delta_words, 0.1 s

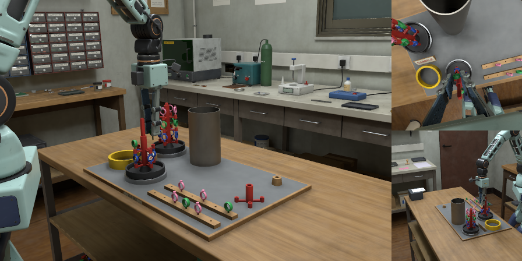R -135 273 1074, -1 100 1, 66 2 -75, 22. Base. Camera 429, -1 26 97, 100 3 0

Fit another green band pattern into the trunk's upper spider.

R left 1 down 4 tipaway 0 close 1 B500500500
